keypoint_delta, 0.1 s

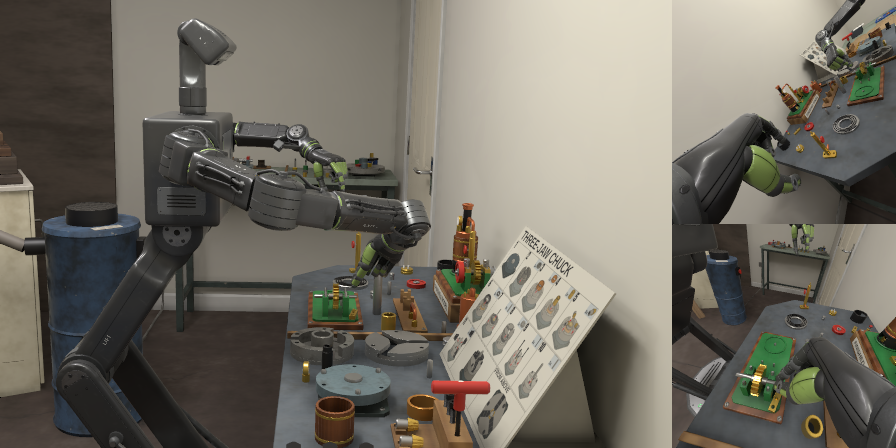R 55 447 1518, -49 87 5, 8 -1 100, 0, tips 15 40 125, 17 51 126, 6 44 73, -10 40 65, -22 39 59. L 3 340 2063, 28 91 -30, -63 41 66, 35, tips 15 -13 125, 15 -81 126, 6 -43 74, -10 -40 66, -21 -39 60. Base. Camera 546, 1 21 98, 100 -3 0

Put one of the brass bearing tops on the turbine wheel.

R499501495499500496502500512t500480501i498518502m500500500r500500500l501500500 L500500500503498497498502503t500500500i500500500m500500500r500500500l500500500 B500500500
